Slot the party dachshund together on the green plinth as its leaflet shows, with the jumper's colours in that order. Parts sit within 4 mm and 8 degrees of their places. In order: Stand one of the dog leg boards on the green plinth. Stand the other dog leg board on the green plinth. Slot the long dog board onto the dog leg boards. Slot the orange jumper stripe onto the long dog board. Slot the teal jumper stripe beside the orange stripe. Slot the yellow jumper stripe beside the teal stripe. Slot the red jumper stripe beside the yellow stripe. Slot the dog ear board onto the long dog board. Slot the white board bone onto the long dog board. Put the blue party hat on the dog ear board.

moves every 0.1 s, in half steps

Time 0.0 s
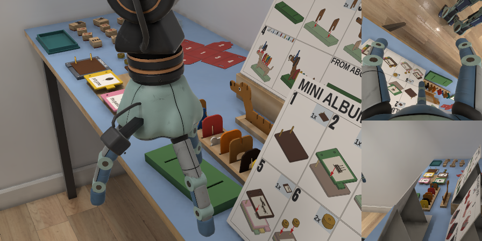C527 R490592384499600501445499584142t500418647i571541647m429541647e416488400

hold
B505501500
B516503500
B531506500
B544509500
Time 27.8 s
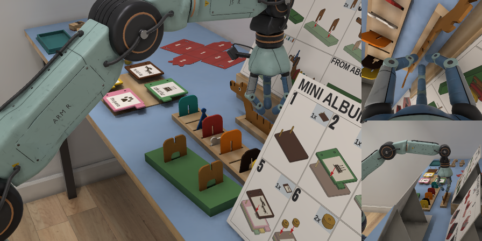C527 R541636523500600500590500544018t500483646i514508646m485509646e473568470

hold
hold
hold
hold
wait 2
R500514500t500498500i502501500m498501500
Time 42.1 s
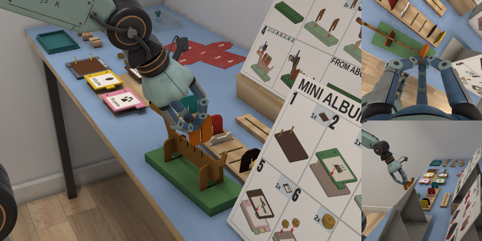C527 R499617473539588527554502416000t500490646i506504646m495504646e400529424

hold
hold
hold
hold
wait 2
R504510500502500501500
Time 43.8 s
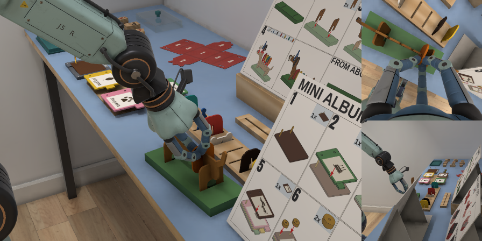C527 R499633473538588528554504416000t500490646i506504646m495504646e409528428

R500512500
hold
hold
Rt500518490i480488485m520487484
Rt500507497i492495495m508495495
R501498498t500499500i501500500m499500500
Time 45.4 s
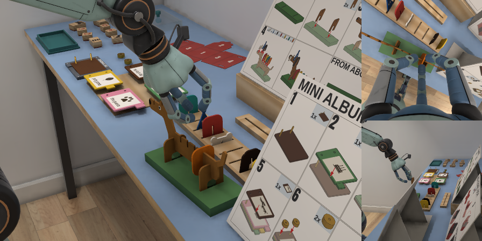C527 R498613483539588527553503415018t500483647i515509646m485509646e405529422

R491486608500504500500
R490500610500504500500
R491510608500504500500
R491516608500504500500
R491520608503504499500
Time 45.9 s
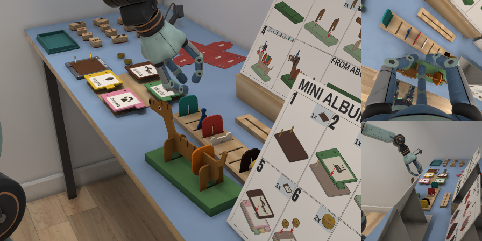C527 R496612513540589523549501413019t500483647i515509646m485509646e424529430

R491524604503504499500
R491528604500504500500
R491536602500504500500
R491544600
R493556581501502498500
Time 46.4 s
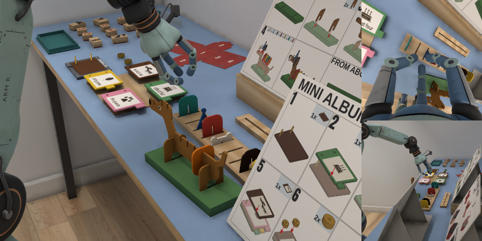C527 R493621541541589521545500411019t500483647i515509646m485509646e435536452

R495564562501502498500
R496558536502502501500
R498542513
R500524500
hold
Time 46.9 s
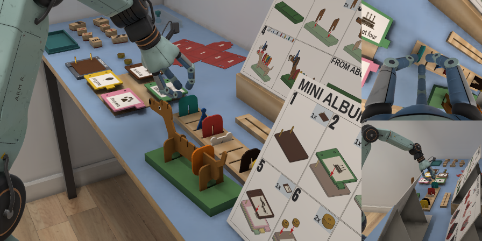C527 R492634550542588520544500410019t500483647i515509646m485509646e439541463

hold
hold
hold
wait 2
R501512498t500498500i501501500m498501500
R501524498
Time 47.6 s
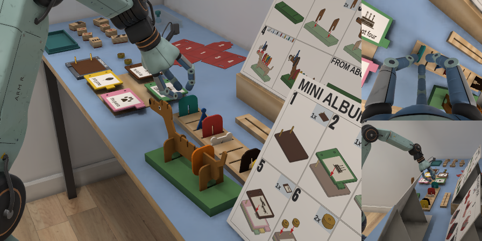C527 R492635550542588521544500410019t500482647i515509646m485509646e439541463

R500528500
R500526500
R499522497
R500514500
hold
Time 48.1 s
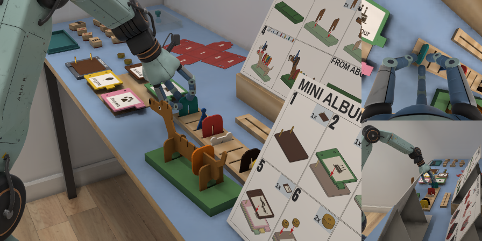C527 R492641549542588521544500410022t500481647i516510646m483510646e440543465

R500502500
hold
hold
Rt500505500i497498500m504498500
hold
Rt500505500i497498500m504498500
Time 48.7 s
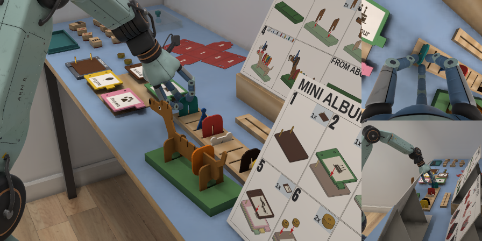C527 R492641549542588521544500410016t500485647i514508646m486508647e440543466

Rt500505500i496498500m504497500
Rt500505500i497498500m504497500
Rt500505500i496498500m504497500
Rt500501500i496498500m502499500
Ri496497500m500500499
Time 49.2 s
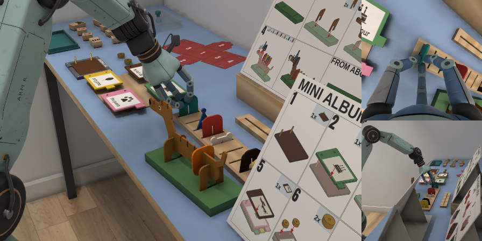C527 R492641549542588521544500410008t500489647i510507647m489506647e440543465

Ri496497500
Ri495496499
Rt500503499i498498499m501499500
Rt500511495i489493493m511493494
Rt500519489i481488485m521488486
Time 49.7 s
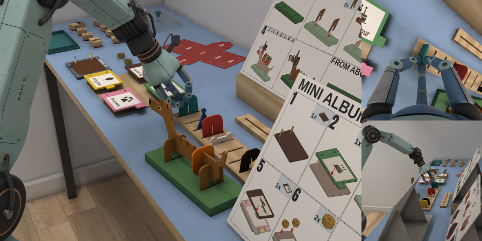C527 R492641549542588521544500410002t500490647i506505646m492505645e440543465

Rt500523485i475484478m525485480
R500498500i477484480m522486483
R500486500
R501472498i478483481m522486482
R502458487
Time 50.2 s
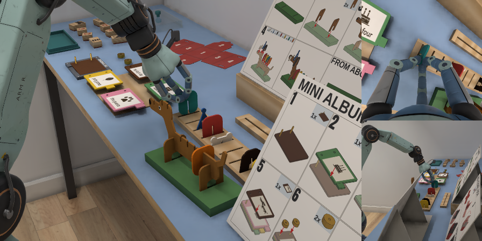C527 R492637549542588521544500410000t500491646i505505645m494505644e439542464

R502446472
R502438448498498499500
R504438427500496500500
R503442415500494500500
R503444410
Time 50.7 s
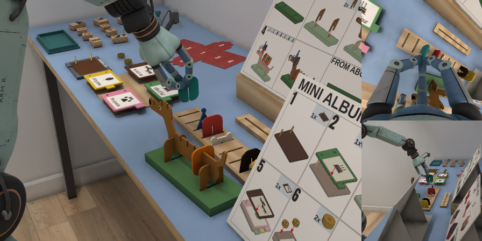C527 R493621531541588523547501412000t500491646i505505645m494505644e433534447

R503446409500496500500
R504450407499496502500
R503456404497496501500
R504460402497496501500i479482481
R503466400500496500500
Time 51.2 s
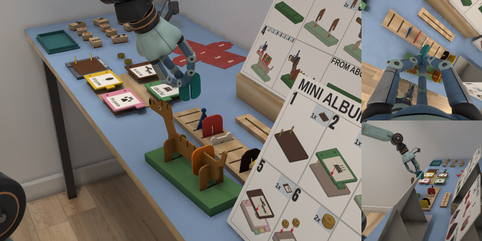C527 R494608505540588525551501414000t500491646i505505645m494505644e420529425

R503476400500496500500
R505496396497496501500t500521487i477484480
R505518401497496501500
R505540420
R503554442500498500500
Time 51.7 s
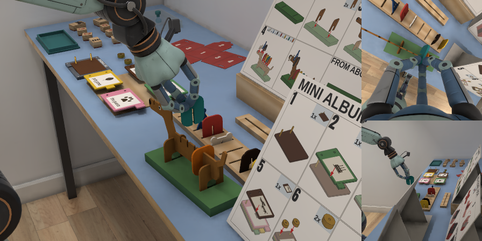C527 R495612481539588527554502416000t500491646i505505645m494505644e402529419

R503552470
R501540489
R501522498497500501500
hold
R500500500
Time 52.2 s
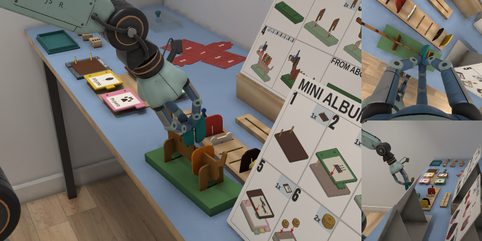C527 R496619478538588527555502416000t500491646i505505645m494505644e403529422

hold
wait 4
R502504501500498500500
R502506501502496501500
R502512501
R500516500
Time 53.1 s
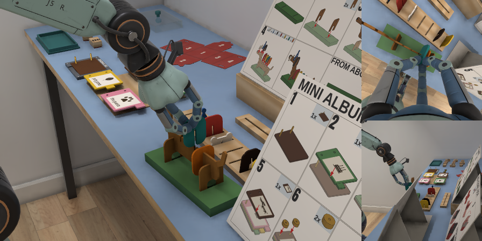C527 R496621479538588528556503417000t500491646i505505645m494505644e404529422

R500524500
R498530499
R500532500
R500532500
R500532500
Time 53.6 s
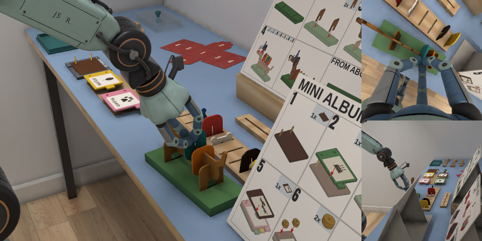C527 R496629478538588528556503417000t500491646i505505645m494505644e407528424

R500532500
R500522500
R500510500
R498504499
hold
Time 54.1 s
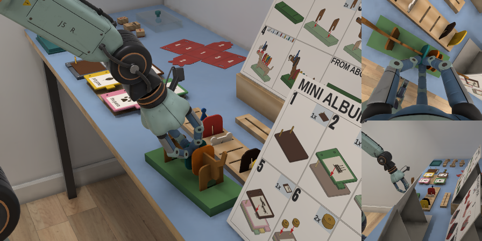C527 R496634478538588528556503417000t500491646i505505645m494505644e410528426

hold
Rt500516491i482487486m517489488
Rt500506497i493495496m506496496
R501498498t500499500i501500500m499500500
R504496497t500497500i503502500m497502500
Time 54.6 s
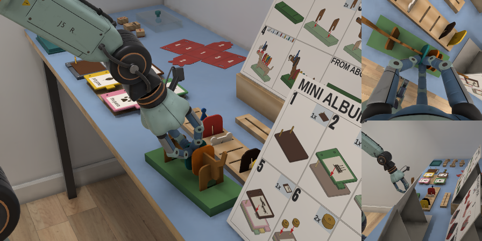C527 R496633478538588528556503417003t500489647i506506646m493506645e410528426

R503496499t500496500i504502500m496502500
R500492500t500494499i507503500m495502501
R500476500t500495500i507502501m495502502
R503458499t500497500m496501502
R510448498500502500500m497501501
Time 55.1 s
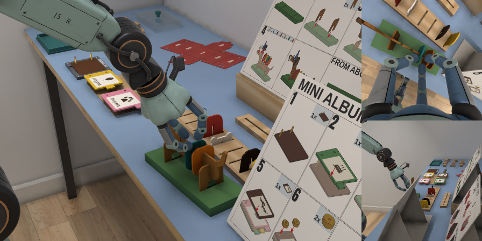C527 R496627478538588528556503417016t500483646i513508646m487508646e407529425

R524448496497504501500i502500500
R553470492497508501500
R582494490496510503500m499500500
R596516488496510503500
R599530487495512502500
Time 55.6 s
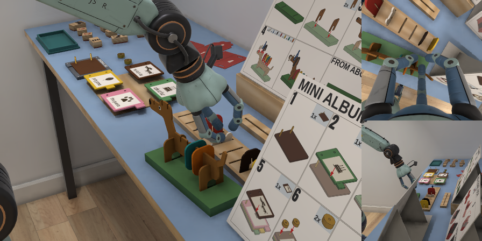C527 R516623476537590523549502413018t500483646i515508646m485509646e417529431

R588536486496512500500
R573540490497508501500
R543540494498506499500
R519536498
R503522499
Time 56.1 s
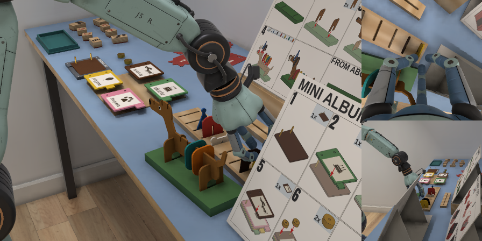C527 R529633474538591518544500410018t500483646i515508646m485509647e434532438

hold
hold
hold
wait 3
R499512502t500498500i502501500m498501500
R500522504
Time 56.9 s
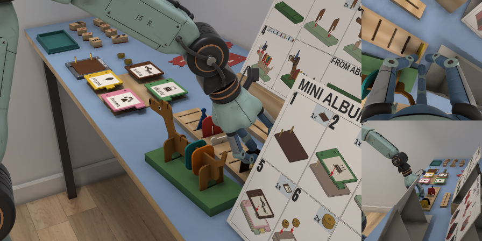C527 R529635474538590518544500410019t500482646i515509646m485509646e435532439

R500528504t500499500m499501500
R499528502
R499522502
R499514502
R500506500
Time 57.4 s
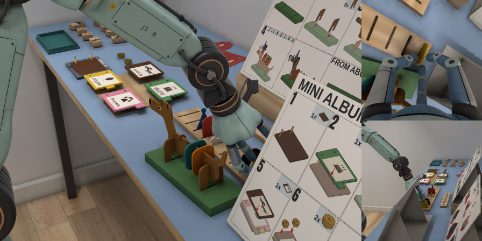C527 R529641475538591518544500410022t500481646i517509646m484510647e438534440

hold
hold
hold
Rt500505500i496498500m504497500
hold
Rm504497500
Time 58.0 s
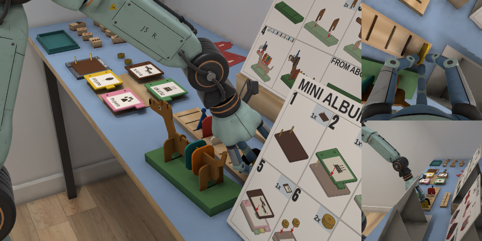C527 R529641475538591518544500410015t500485646i514508646m487508647e438534440

Rt500505500i496498500m505497500
Ri496498500
Rt500505500i496498500m505498500
Rt500499500i496497500m501500500
Rt500499500i496497500
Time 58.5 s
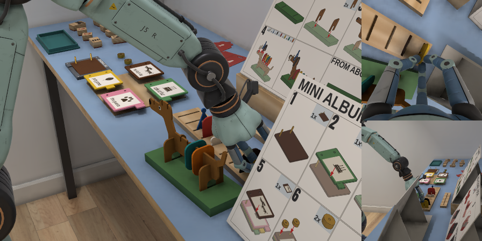C527 R529641475538591518544500410007t500488647i510506647m491506647e438534440

Ri495497499
Rt500506498i495497497m506496497
Rt500515493i486492491m516490490
Rt500522488i479486483m524485482
R500494500t500522486i477484480m525484480
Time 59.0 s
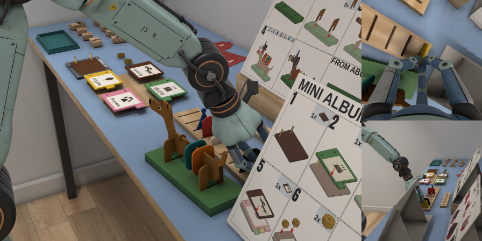C527 R529641475538591518544500410000t500490646i506505646m494505645e438534440

R500484500t500522486i477484480
R500468500500498500500
R497452501m523484481
R485438504500498500500
R467426509502496501500
